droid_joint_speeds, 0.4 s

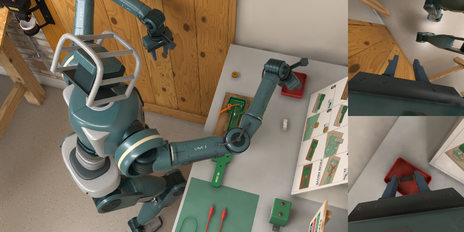R joints 84 25 -70 57 -123 74 35, 716 -223 36, 54 -4 -84, -9 -100 0, 45. L joints 139 43 -120 124 -57 78 154, 338 161 89, -2 0 -100, -100 6 2, 40. Torso joints 253. Base. Camera -85 -829 1532, 19 44 -88, 84 -54 -8

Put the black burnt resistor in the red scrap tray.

[-0.02, -0.02, -0.01, -0.05, -0.01, -0.05, -0.01, 0.68, 0.00, 0.00, 0.00, 0.00, 0.00, 0.00, 0.00, 0.63, 0.000, 0.000, 0.000, 0.000]
